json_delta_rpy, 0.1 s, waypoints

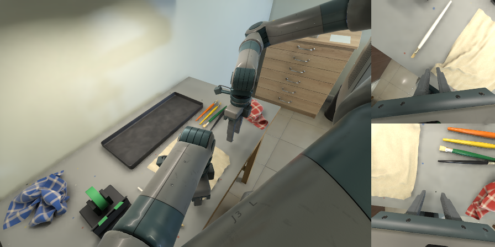R 378 8 826, 0 0 -100, -2 -100 0, 50. L 348 319 818, 0 0 -100, 71 -70 0, 22. Base. Camera 194 531 1378, 48 -56 -67, -79 -61 -5

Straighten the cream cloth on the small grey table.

{"right": {"position": {"x": 0.1, "y": 0.1, "z": -0.4}, "rotation": {"roll": -0.3, "pitch": 0.0, "yaw": 0.0}}, "left": {"position": {"x": -0.5, "y": 2.2, "z": 8.9}, "rotation": {"roll": 0.0, "pitch": -0.1, "yaw": 0.4}}, "base": {"forward": 0.0, "left": -0.2, "turn_left": 0.0}}
